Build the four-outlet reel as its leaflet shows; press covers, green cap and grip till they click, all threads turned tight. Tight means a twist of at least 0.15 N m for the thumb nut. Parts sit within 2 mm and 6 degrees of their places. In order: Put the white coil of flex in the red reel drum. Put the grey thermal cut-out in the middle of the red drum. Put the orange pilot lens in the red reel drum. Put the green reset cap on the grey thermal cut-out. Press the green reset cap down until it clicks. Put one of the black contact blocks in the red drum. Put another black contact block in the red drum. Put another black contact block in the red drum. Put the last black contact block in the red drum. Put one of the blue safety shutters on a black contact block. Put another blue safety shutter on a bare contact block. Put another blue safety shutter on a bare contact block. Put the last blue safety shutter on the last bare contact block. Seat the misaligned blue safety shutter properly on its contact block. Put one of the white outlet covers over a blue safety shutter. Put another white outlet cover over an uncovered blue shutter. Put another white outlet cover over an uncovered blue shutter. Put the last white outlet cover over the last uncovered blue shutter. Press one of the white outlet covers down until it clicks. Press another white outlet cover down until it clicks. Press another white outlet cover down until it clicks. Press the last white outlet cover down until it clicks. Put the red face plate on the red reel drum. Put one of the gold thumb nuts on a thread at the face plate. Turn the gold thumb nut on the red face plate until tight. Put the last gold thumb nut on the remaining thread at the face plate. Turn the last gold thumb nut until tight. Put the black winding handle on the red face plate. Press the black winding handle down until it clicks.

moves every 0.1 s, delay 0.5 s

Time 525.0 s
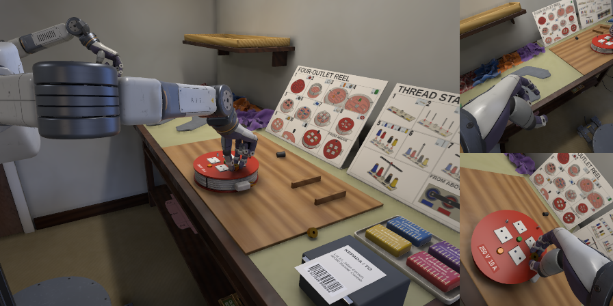C523 R505589438499600500572501570013t514532624i524560625m506560625r490542556l478541551e453525348 L382550567510593464405498469027t515486624i521423625m506466576r491468567l480466561e277530563

R501500501499562500500
R501500500499562500500
R501500500499562500500e516500554
R500500500499561501500
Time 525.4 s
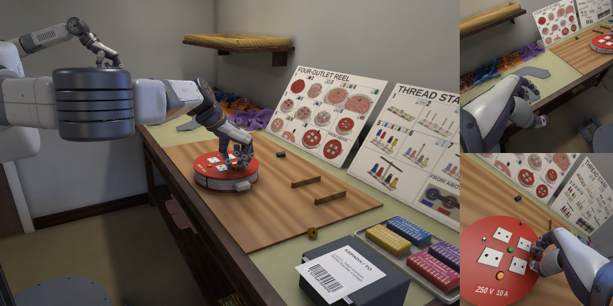C523 R505589439499600501599501510013t514532624i524560625m506560625r490542556l478541551e458526356 L382550567510593464405498469027t515486624i521423625m506466576r491468567l480466561e277530563

R500500500499561501500e508493551
R500501500500562501500e503483549
R500499500500560501500e501483545
R500499500500543501500
